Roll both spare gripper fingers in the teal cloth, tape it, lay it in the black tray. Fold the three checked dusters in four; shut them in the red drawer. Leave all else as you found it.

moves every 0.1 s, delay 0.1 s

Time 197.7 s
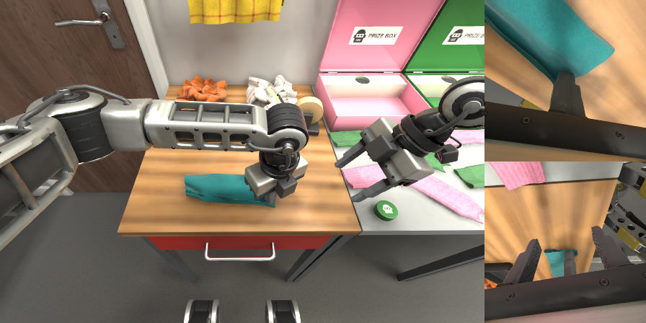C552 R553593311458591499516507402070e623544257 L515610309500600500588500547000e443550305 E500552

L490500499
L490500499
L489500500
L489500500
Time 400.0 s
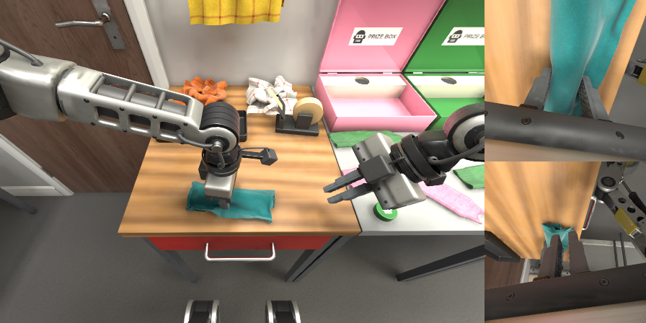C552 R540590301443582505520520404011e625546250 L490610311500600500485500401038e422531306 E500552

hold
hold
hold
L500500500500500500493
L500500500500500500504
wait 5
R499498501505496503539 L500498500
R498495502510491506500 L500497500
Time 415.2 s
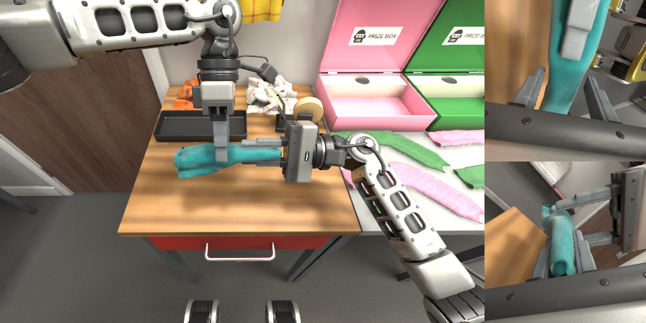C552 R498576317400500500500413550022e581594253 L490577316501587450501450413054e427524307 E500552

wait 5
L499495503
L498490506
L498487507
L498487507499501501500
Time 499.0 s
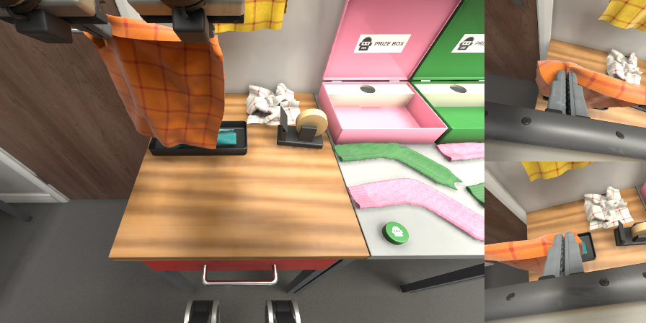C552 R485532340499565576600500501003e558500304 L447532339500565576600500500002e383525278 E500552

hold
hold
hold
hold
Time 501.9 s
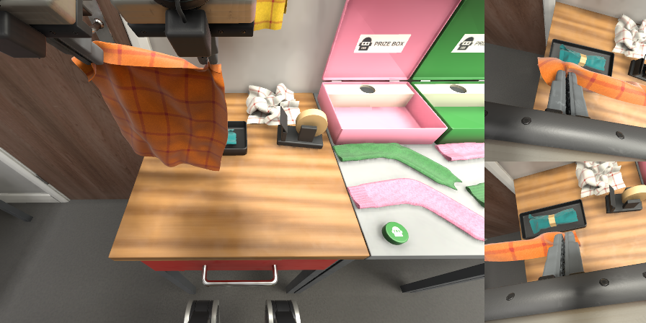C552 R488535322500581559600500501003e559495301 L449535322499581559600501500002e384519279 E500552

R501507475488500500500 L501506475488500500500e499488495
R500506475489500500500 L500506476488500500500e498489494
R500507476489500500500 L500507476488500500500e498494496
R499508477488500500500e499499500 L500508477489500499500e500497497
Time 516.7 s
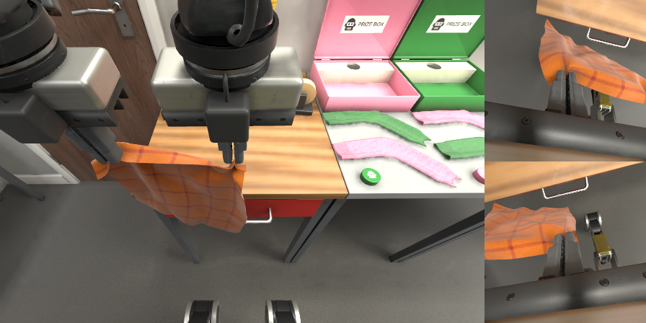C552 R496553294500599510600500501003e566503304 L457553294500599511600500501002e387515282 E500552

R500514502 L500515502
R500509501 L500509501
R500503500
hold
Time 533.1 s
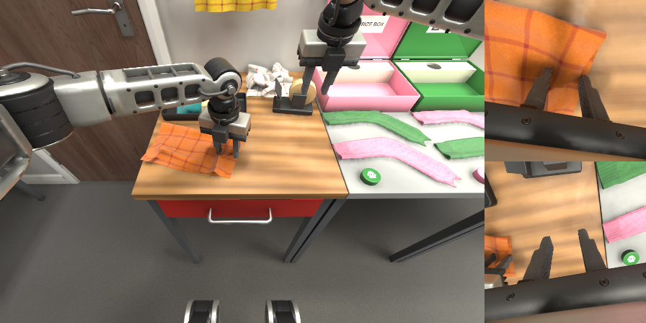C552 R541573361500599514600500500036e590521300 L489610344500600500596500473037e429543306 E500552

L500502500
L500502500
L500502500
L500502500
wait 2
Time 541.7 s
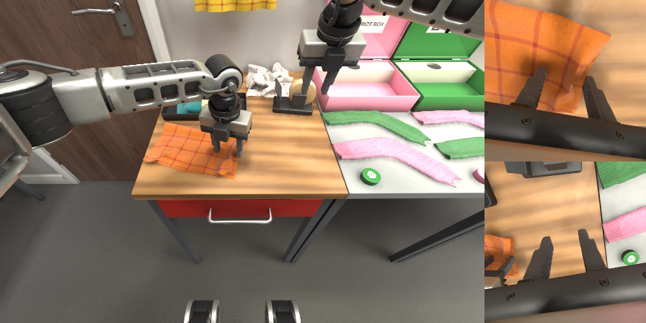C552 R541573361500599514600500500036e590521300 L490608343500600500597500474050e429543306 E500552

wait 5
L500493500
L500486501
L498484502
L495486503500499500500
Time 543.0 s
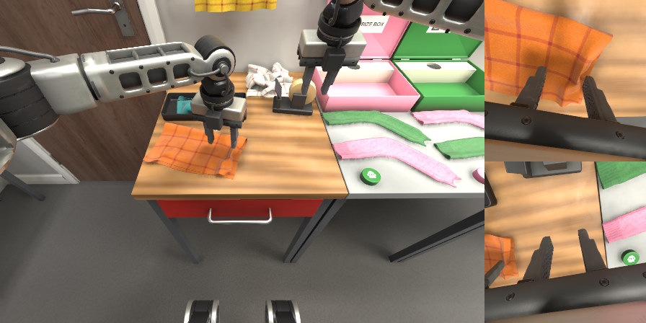C552 R541573361500599514600500500036e590521300 L485600345500600500597500475050e425539306 E500552

L475497508
L476498507500499500500
L478501506
L479503506
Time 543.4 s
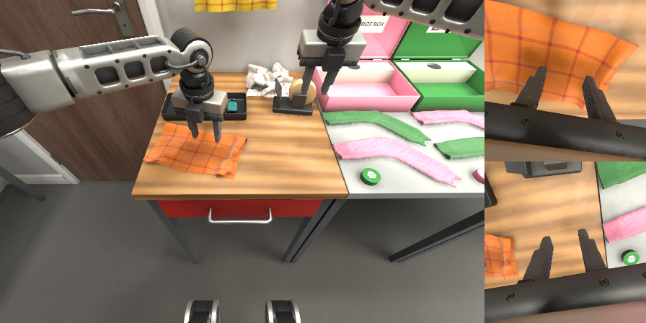C552 R541573361500599514600500500036e590521300 L475599349500600500597500476050e419538304 E500552

L480505504500499500500
L481506504
L481506504
L482505503500499500500
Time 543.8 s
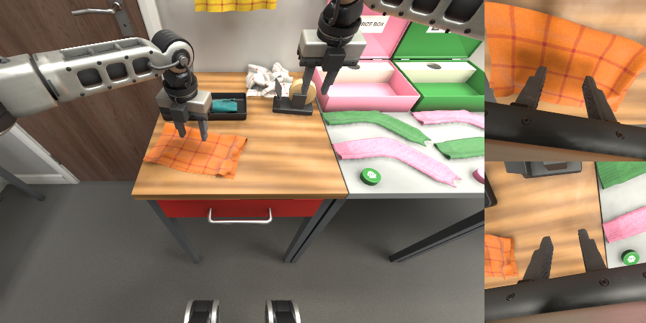C552 R541573361500599514600500500036e590521300 L466601351500600500597500478050e414538302 E500552

L489503502
hold
L500500500
hold
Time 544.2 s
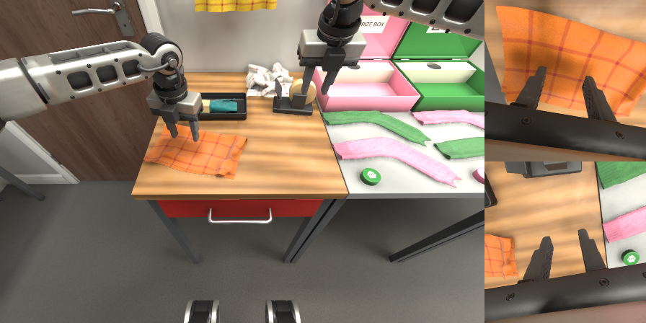C552 R541573361500599514600500500036e590521300 L461602352500600500598500478050e411539300 E500552

hold
hold
L500508500
L500515500
L500519500
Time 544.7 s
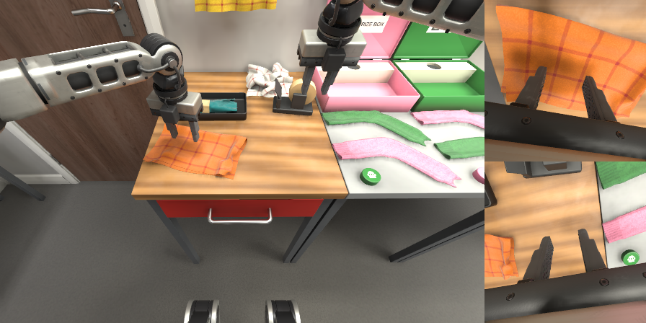C552 R541573361500599514600500500036e589521300 L461603352500600500598500478050e411539300 E500552

L500517501500501500500
L501510500
L500503500
hold
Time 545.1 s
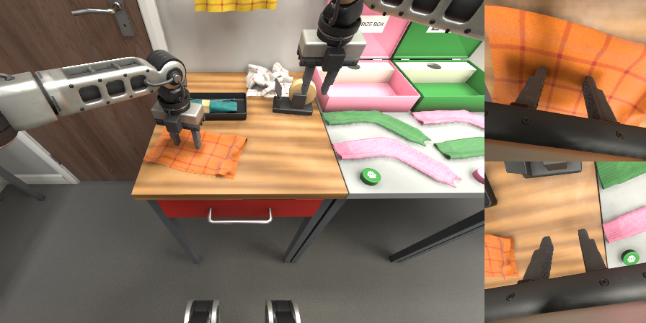C552 R541573361500599514600500500036e590521300 L461610352500600500597500478050e412542300 E500552

hold
L500500500
hold
hold
L500501500
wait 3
L498500499500499500500
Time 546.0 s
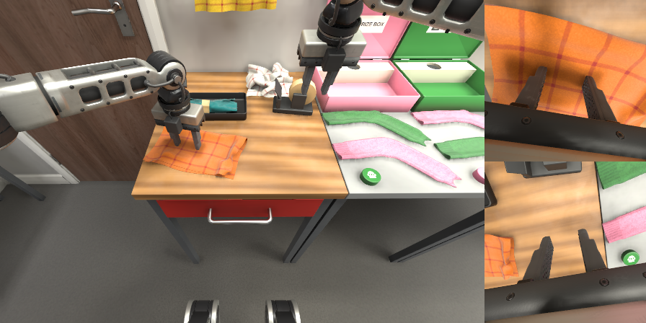C552 R541573361500599514600500500036e590521300 L461610352500600500597500478050e412542300 E500552

L495501497500497500500
L492501495500495500500
L492501495500495500500
L491501495500495500500
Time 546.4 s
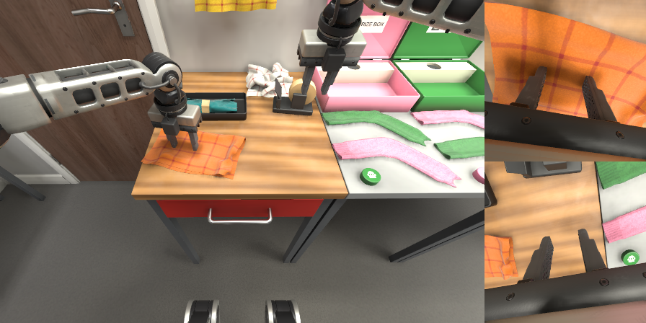C552 R541573361500599514600500500036e590521300 L459610350500600500598500483050e410542299 E500552

L492501495499495500500
L491501495499495500500
L492501495500496500500
L492501495500496500500
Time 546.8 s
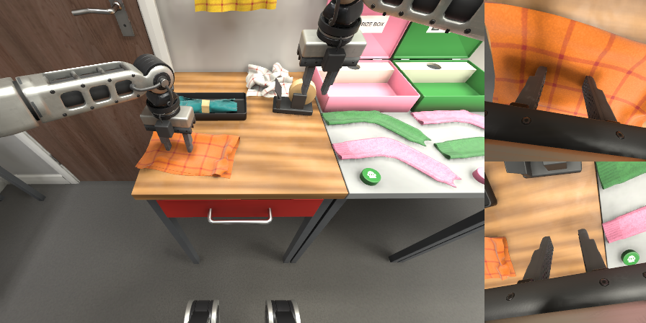C552 R541573361500599514600500500036e589521300 L455610348500600500599500490050e407542297 E500552

L491501495500495500500
L491502495500495500500
L492502495500495500500
L494501496
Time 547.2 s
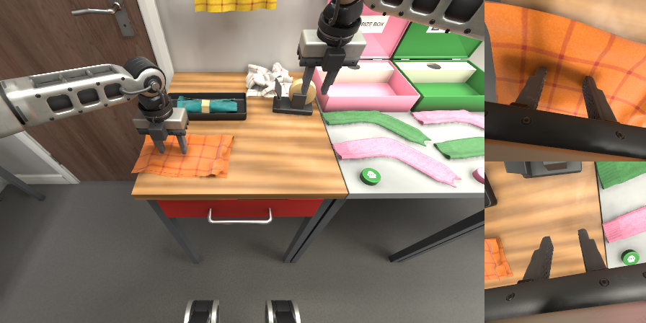C552 R541573361500599514600500500036e590521300 L451610346500600500600500498050e402542295 E500552

L496502498499498500500
L499502499
hold
hold
L498495500500500498500
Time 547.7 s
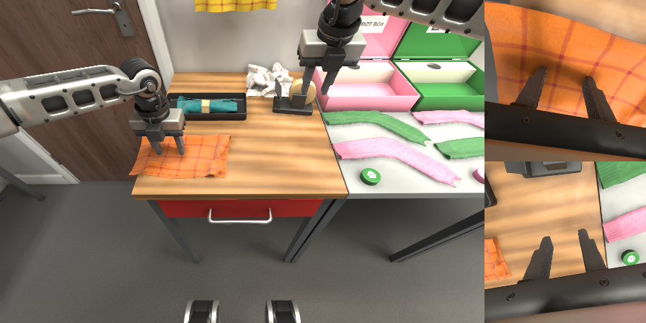C552 R541573361500599514600500500036e589521300 L450610346500600500600500500050e401542294 E500552

L495489499500500497500
L493486499500500496500
L492486499500499495500
L489489500500499491500
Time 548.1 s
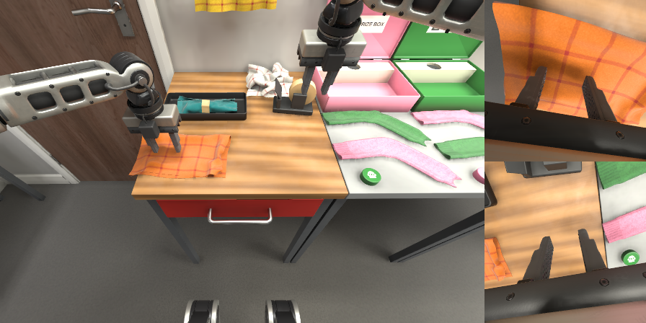C552 R541573361500599514600500500036e590521300 L449607345504600500600496500050e399541292 E500552

L488491499500500487500
L485493498500500485500
L484494499500500485500
L483494499500500485500
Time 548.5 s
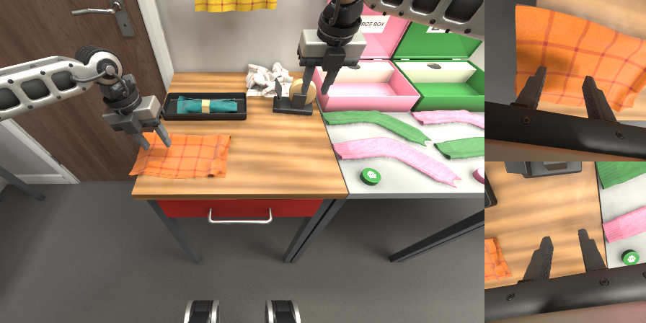C552 R541573361500599514600500500036e590521300 L443603345521598500598479500050e391541286 E500552

L483494499500500485500
L483495499500500485500
L484496498500500485500
L485500498500500485500
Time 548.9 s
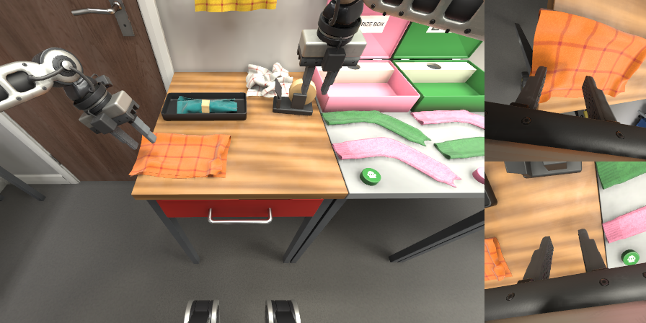C552 R541573361500599514600500500036e590521300 L436600344542591500591458500050e385542278 E500552

L485503499500500484500
L486506499500500484500
L486508498500500485500
L486508498500500485500
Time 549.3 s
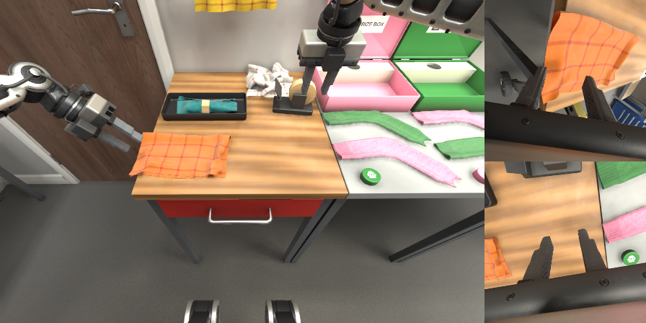C552 R541573361500599514600500500036e590521300 L429601343565576500576435500050e383546273 E500552

L487507499500500486500
L492504499500500491500
hold
hold
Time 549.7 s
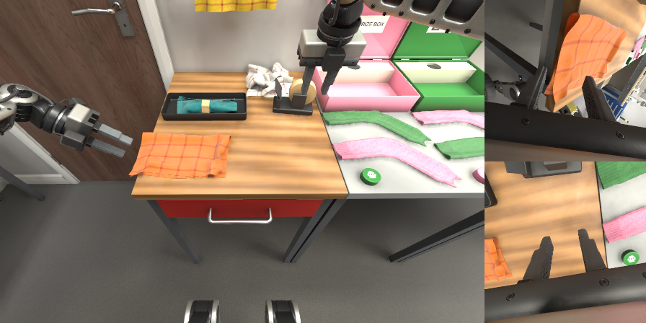C552 R541573361500599514600500500036e590521300 L424604343577564500564423500050e384550273 E500552

hold
hold
L504504500
L508507500
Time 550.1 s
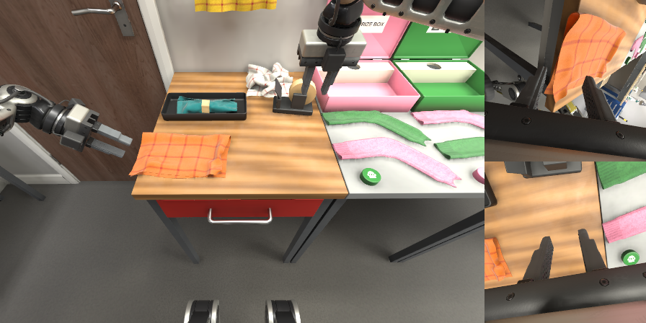C552 R541573361500599514600500500036e590521300 L424604343576565500565424500050e384550273 E500552

L510509500
L510508501
L510508500
L510508500
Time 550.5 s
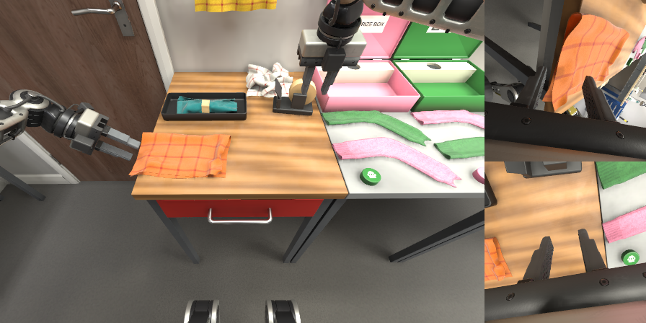C552 R541573361500599514600500500036e590521300 L428607343576565500565424500050e385551274 E500552

L509509500
L508508501
L505505501
L502501500
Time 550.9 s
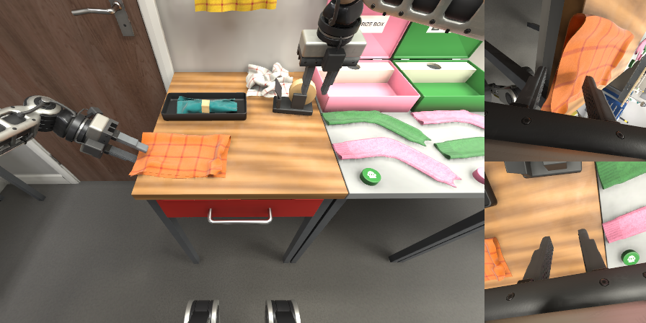C552 R541573361500599514600500500036e590521300 L432611343576565500565424500050e386553274 E500552

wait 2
L500500500
hold
L500500500500500500460
L500500500500500500460
L500500500500500500460
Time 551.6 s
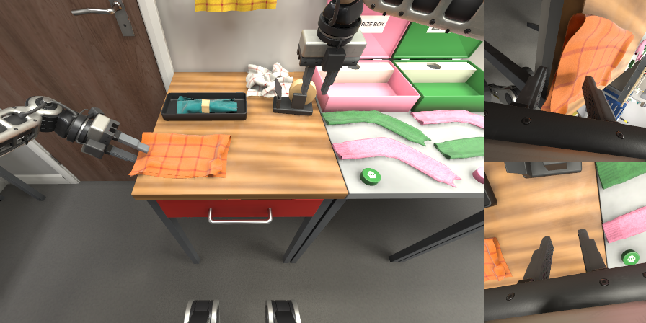C552 R541573361500599514600500500036e590521300 L432611343576565500565424500045e386553274 E500552

L500500500500500500486
hold
hold
hold
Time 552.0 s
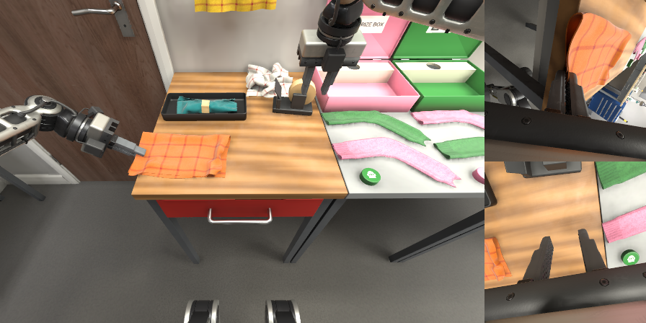C552 R541573361500599514600500500036e589521300 L433610343577564500564423500003e386553275 E500552

hold
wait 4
L499499499500499504500
L500494498500499506500
L502491498500500508500
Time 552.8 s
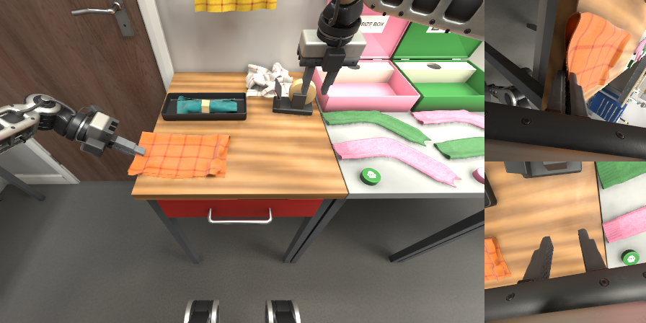C552 R541573361500599514600500500036e590521300 L433609343574567501567426500003e385552273 E500552

L504488500500500507500
L505487500499500508500
L506487500499500510500
L508487500500500512500
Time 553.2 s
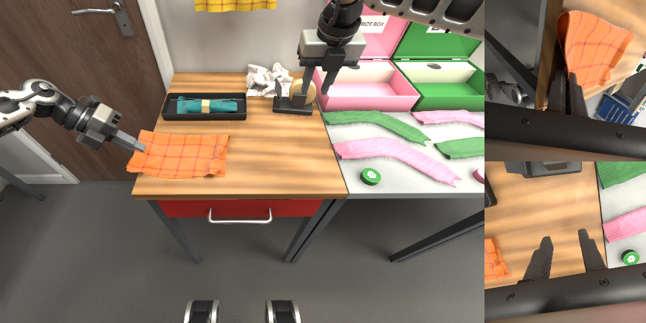C552 R541573361500599514600500500036e590521300 L434604343567575500575433501003e383548273 E500552

L509487500500500512500
L509487500500500512500
L510487500500500512500
L512488501500500512500
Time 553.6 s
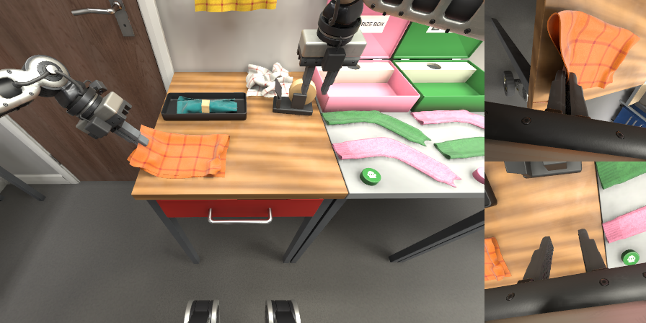C552 R541573361500599514600500500036e590521300 L438598343552585501585448501003e383543275 E500552

L513490500499501513500
L514490500499501514500e510488516
L514490500500500514500e511486517
L515490500500500514500e513489517
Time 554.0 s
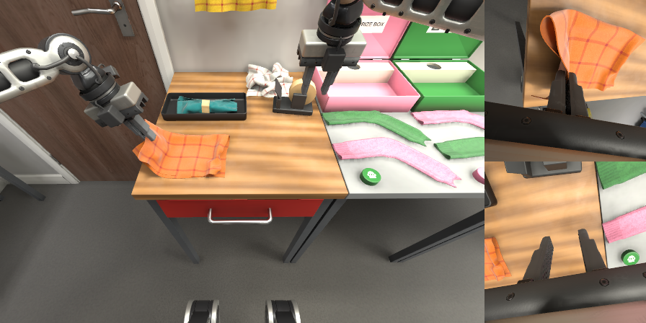C552 R541573361500599514600500500036e590521300 L444594343534594500594466501003e386539281 E500552

L515492500500500514500
L517494500500500515500
L517496500500500515500
L518497500500500515500
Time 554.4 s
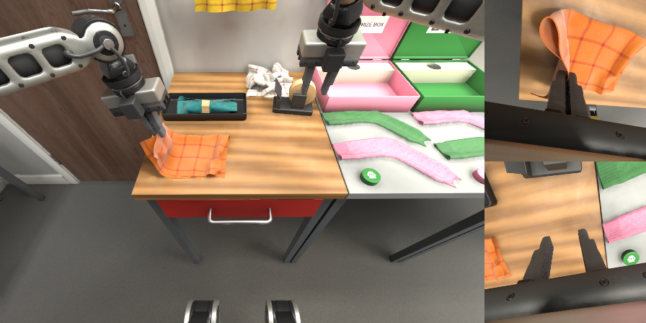C552 R541573361500599514600500500036e590521300 L451591343513599500599487501003e393535289 E500552

L518498500500500516500
L518499500500500516500
L518500501500500515500
L519503500500500514500
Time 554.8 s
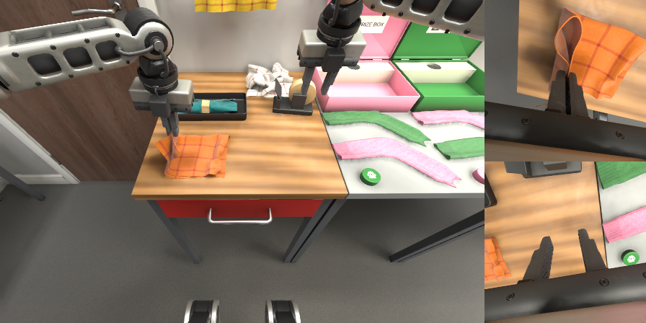C552 R541574361500599514600500500036e589521300 L459590343490599500599510501003e405532298 E500552

L519505500500500513500
L518507500500500512500
L518508500500500512500
L518509499500500512500
